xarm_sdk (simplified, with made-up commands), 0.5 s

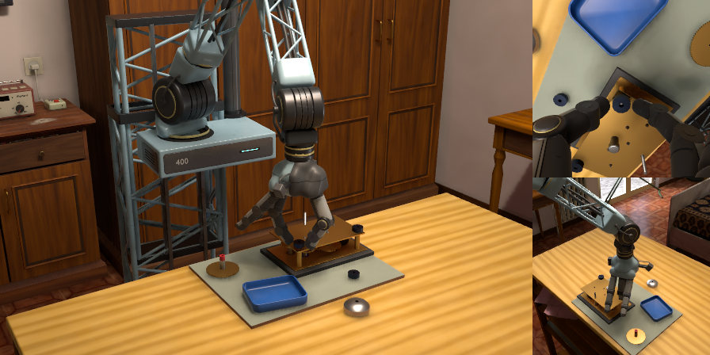R 703 4 88, 0 0 -100, -85 -53 -1, 29, tips 0 -27 176, 30 124 157, 0 25 178, -30 125 157. Camera 1799 -636 699, -83 43 -35, 46 89 -1
arm.set_servo_cartesian([702.8, 4.0, 88.0, -179.7, 0.0, -58.1])
arm.set_gripper_position(160)
arm.move_thumb(0.0, -27.2, 175.5)
arm.move_index(30.3, 124.4, 157.4)
arm.move_middle(0.0, 24.9, 178.0)
arm.move_ring(-30.3, 124.7, 156.9)

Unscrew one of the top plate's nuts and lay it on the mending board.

arm.set_servo_cartesian([703.2, 4.1, 87.0, -180.0, -0.2, -92.9])
arm.set_gripper_position(159)
arm.move_thumb(0.0, -27.8, 175.7)
arm.move_index(30.3, 123.8, 157.6)
arm.move_middle(0.0, 25.6, 178.0)
arm.move_ring(-30.3, 124.0, 157.1)
